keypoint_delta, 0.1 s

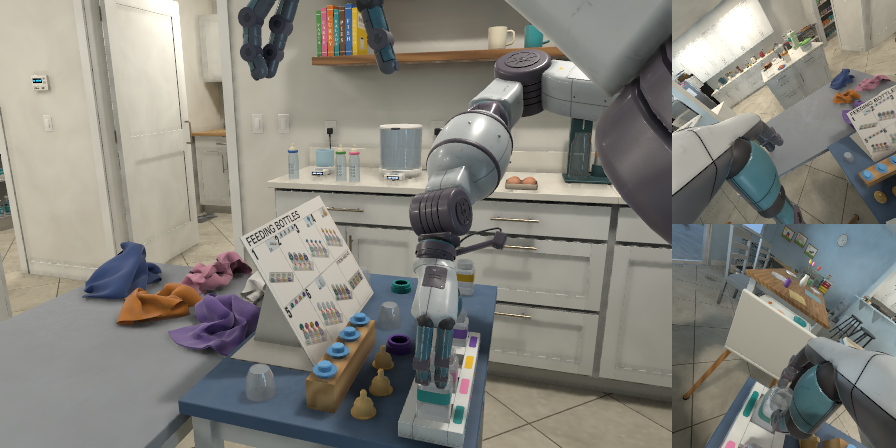R 153 426 733, 0 100 -1, -34 -1 -94, 36, tips 22 28 153, 31 83 155, 6 84 154. L -13 -32 602, 0 100 0, 96 0 -29, 119, tips 22 14 152, 30 -130 154, 6 -130 154. Base. Camera 535, 0 25 97, 100 2 0

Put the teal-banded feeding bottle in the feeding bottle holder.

R500506500495500486505500514t503519496i499488497m500494498 B500500500
